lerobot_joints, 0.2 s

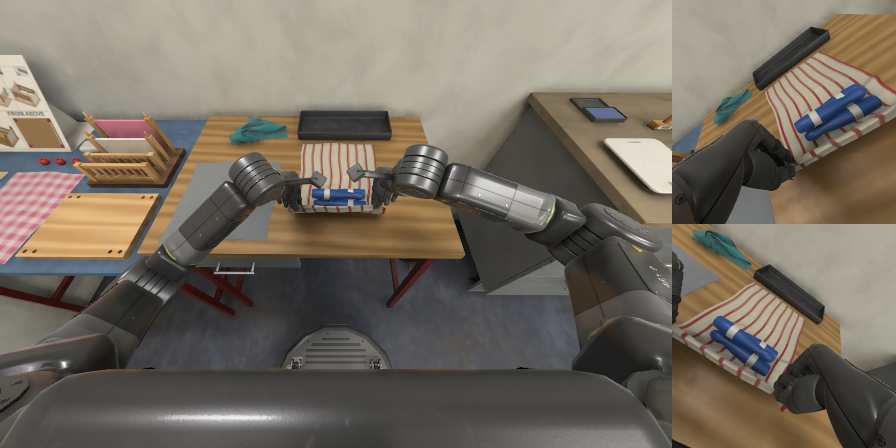R joints 64 40 -69 121 -140 88 -106, 452 -105 899, -4 9 -100, 100 0 -4, 0, tips 15 39 125, 21 49 125, 4 48 125, -12 46 121, -27 49 109. L joints 40 27 -43 119 23 -97 53, 460 107 878, -3 -7 -100, -100 0 3, 0, tips 16 -37 125, 22 -50 126, 4 -48 126, -13 -47 122, -28 -49 109. Torso joints 281. Base. Head 0 54. Camera 88 0 1358, 54 0 -84, 0 -100 0
{"right_j1.pos": 64.1, "right_j2.pos": 39.9, "right_j3.pos": -69.1, "right_j4.pos": 120.8, "right_j5.pos": -140.1, "right_j6.pos": 87.8, "right_j7.pos": -106.1, "right_grip.pos": 0, "right_thumb_x.pos": 14.6, "right_thumb_y.pos": 39.0, "right_thumb_z.pos": 124.7, "right_index_x.pos": 20.8, "right_index_y.pos": 49.1, "right_index_z.pos": 125.2, "right_middle_x.pos": 4.4, "right_middle_y.pos": 48.2, "right_middle_z.pos": 125.5, "right_ring_x.pos": -12.2, "right_ring_y.pos": 46.4, "right_ring_z.pos": 121.2, "right_little_x.pos": -27.3, "right_little_y.pos": 48.6, "right_little_z.pos": 109.5, "left_j1.pos": 40.4, "left_j2.pos": 27.3, "left_j3.pos": -43.5, "left_j4.pos": 118.5, "left_j5.pos": 23.1, "left_j6.pos": -97.4, "left_j7.pos": 53.0, "left_grip.pos": 0, "left_thumb_x.pos": 15.5, "left_thumb_y.pos": -36.7, "left_thumb_z.pos": 125.3, "left_index_x.pos": 22.1, "left_index_y.pos": -50.1, "left_index_z.pos": 125.6, "left_middle_x.pos": 4.4, "left_middle_y.pos": -47.7, "left_middle_z.pos": 125.6, "left_ring_x.pos": -12.9, "left_ring_y.pos": -47.1, "left_ring_z.pos": 121.6, "left_little_x.pos": -28.0, "left_little_y.pos": -49.1, "left_little_z.pos": 109.1, "t1.pos": 281.1, "forward.pos": 0.0, "left.pos": 0.0, "turn_left.pos": 0.0, "pan.pos": 0.0, "tilt.pos": 54.4}

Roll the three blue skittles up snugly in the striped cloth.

{"right_j1.pos": 66.2, "right_j2.pos": 38.4, "right_j3.pos": -68.0, "right_j4.pos": 115.8, "right_j5.pos": -136.1, "right_j6.pos": 87.3, "right_j7.pos": -109.3, "right_grip.pos": 0, "right_thumb_x.pos": 16.8, "right_thumb_y.pos": 55.8, "right_thumb_z.pos": 118.4, "right_index_x.pos": 20.6, "right_index_y.pos": 41.2, "right_index_z.pos": 122.4, "right_middle_x.pos": 4.7, "right_middle_y.pos": 43.4, "right_middle_z.pos": 123.0, "right_ring_x.pos": -12.2, "right_ring_y.pos": 46.4, "right_ring_z.pos": 121.2, "right_little_x.pos": -27.1, "right_little_y.pos": 49.1, "right_little_z.pos": 109.4, "left_j1.pos": 43.4, "left_j2.pos": 25.8, "left_j3.pos": -42.4, "left_j4.pos": 114.1, "left_j5.pos": 26.2, "left_j6.pos": -98.3, "left_j7.pos": 50.9, "left_grip.pos": 0, "left_thumb_x.pos": 16.9, "left_thumb_y.pos": -55.3, "left_thumb_z.pos": 118.6, "left_index_x.pos": 20.2, "left_index_y.pos": -39.9, "left_index_z.pos": 121.8, "left_middle_x.pos": 4.7, "left_middle_y.pos": -43.6, "left_middle_z.pos": 123.7, "left_ring_x.pos": -12.9, "left_ring_y.pos": -47.0, "left_ring_z.pos": 121.6, "left_little_x.pos": -28.0, "left_little_y.pos": -49.0, "left_little_z.pos": 109.1, "t1.pos": 281.1, "forward.pos": 0.2, "left.pos": 0.0, "turn_left.pos": 0.0, "pan.pos": 0.0, "tilt.pos": 54.4}
